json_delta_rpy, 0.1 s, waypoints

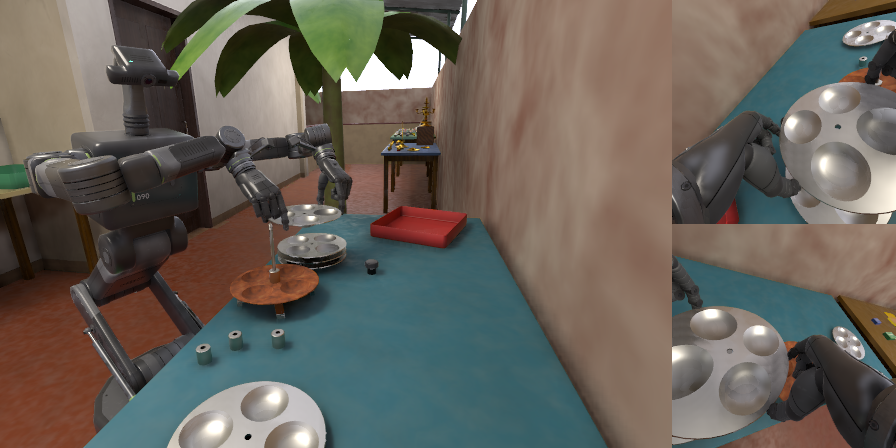R 512 84 153, 4 20 -98, 98 -20 0, 50, tips 12 4 124, 13 93 126, 6 44 73, -10 40 65, -21 39 58. L 547 265 153, -4 -20 -98, -98 19 0, 49, tips 12 -4 124, 13 -92 126, 6 -44 72, -10 -40 65, -21 -39 58. Base. Camera 1149 -514 407, -57 76 -30, 81 59 -3

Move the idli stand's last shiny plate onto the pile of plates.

{"right": {"position": {"x": -9.9, "y": 23.5, "z": -24.8}, "rotation": {"roll": 0.3, "pitch": 0.0, "yaw": 0.6}, "grip": 0.50, "thumb": {"thumb_x": 3.6, "thumb_y": 1.9, "thumb_z": 0.3}, "index": {"index_x": 1.5, "index_y": -0.5, "index_z": -0.1}, "middle": {"middle_x": 0.0, "middle_y": 0.0, "middle_z": -0.1}, "ring": {"ring_x": -0.1, "ring_y": 0.1, "ring_z": 0.5}, "little": {"little_x": 0.3, "little_y": 0.0, "little_z": 0.0}}, "left": {"position": {"x": -5.3, "y": 15.7, "z": -25.3}, "rotation": {"roll": -0.2, "pitch": 0.3, "yaw": 1.0}, "grip": 0.48, "thumb": {"thumb_x": 3.4, "thumb_y": -2.1, "thumb_z": 0.3}, "index": {"index_x": 1.8, "index_y": 1.5, "index_z": -0.1}, "middle": {"middle_x": 0.1, "middle_y": 0.0, "middle_z": 0.2}, "ring": {"ring_x": -0.1, "ring_y": -0.1, "ring_z": -0.2}, "little": {"little_x": -0.2, "little_y": 0.7, "little_z": 0.3}}, "base": {"forward": -0.3, "left": 0.5, "turn_left": 0.0}}
